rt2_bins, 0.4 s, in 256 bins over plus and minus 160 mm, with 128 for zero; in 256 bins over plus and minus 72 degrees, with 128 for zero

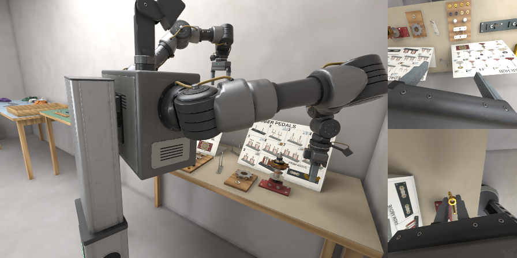R 588 -337 124, 0 0 -100, -87 -48 0, 18. L 591 227 453, 0 0 -100, 0 100 0, 110. Base. Camera -195 -588 488, 58 77 -27, 80 -59 5

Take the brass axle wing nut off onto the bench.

0 127 88 75 128 129 104 234 128 128 128 128 128 128 0 128 128 128
